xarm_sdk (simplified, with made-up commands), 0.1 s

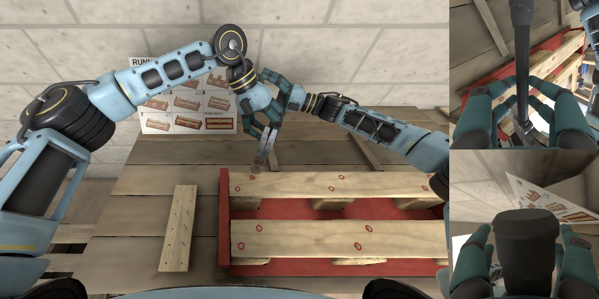R 627 -127 189, 38 92 2, -5 4 -100, 108, tips 19 -61 134, 19 63 133, -19 58 134, -19 -62 133. L 438 -119 188, -23 -52 -82, -32 -76 57, 13, tips 19 12 130, 19 -17 130, -19 -16 131, -19 12 130. Base. Head 0 50. Camera 132 -2 489, 63 0 -77, 0 -100 0
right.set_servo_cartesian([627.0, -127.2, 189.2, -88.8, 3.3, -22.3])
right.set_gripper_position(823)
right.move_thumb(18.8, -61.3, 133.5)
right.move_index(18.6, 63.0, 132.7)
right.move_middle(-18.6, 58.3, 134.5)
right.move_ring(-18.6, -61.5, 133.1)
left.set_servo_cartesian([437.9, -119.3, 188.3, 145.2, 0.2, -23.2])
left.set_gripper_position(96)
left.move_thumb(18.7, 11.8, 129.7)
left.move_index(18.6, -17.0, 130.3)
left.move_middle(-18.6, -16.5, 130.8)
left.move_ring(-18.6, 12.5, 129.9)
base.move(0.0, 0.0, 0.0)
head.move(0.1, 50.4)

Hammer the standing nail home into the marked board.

right.set_servo_cartesian([626.8, -127.3, 188.9, -88.8, 3.4, -22.3])
right.set_gripper_position(850)
right.move_thumb(18.8, -65.7, 130.8)
right.move_index(18.6, 65.9, 131.3)
right.move_middle(-18.6, 66.2, 130.8)
right.move_ring(-18.6, -66.3, 131.5)
left.set_servo_cartesian([437.7, -118.9, 190.6, 145.2, 0.2, -23.2])
left.set_gripper_position(0)
left.move_thumb(18.6, -10.8, 116.8)
left.move_index(18.6, 18.4, 109.0)
left.move_middle(-18.6, 21.5, 106.6)
left.move_ring(-18.6, -20.7, 108.4)
base.move(0.1, 0.0, 0.0)
head.move(0.0, 50.4)
